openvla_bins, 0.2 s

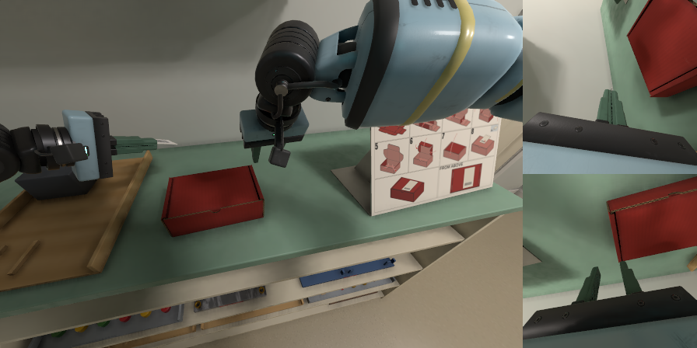R 9 -43 405, -11 43 90, -97 16 -20, 36. L -244 -65 391, 60 -17 78, -23 90 37, 0. Base. Camera 379, 0 -76 -65

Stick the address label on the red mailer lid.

128 128 128 128 128 128 83 146 136 123 129 154 151 1 128 128 128
